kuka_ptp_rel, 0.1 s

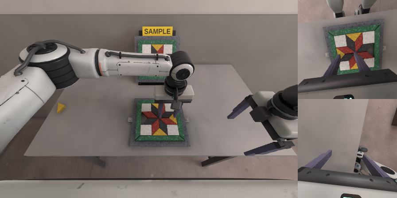R joints 112 87 -117 135 -92 86 -42, 299 -340 85, 0 0 -100, -100 0 0, 128. L joints 86 -1 -95 85 87 -84 -93, 398 -84 53, 0 0 -100, -2 100 0, 55. Torso joints 337. Base. Head 0 53. Camera 145 0 499, 61 0 -79, 0 -100 0

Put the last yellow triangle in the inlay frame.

R: PTP_REL {A1 -0.04, A2 0.01, A3 -0.04, A4 -0.10, A5 -0.01, A6 -0.06, A7 -0.12}
R: GRIP(128.0)
L: PTP_REL {A1 -0.06, A2 4.03, A3 -0.03, A4 3.45, A5 -0.39, A6 0.01, A7 -0.07}
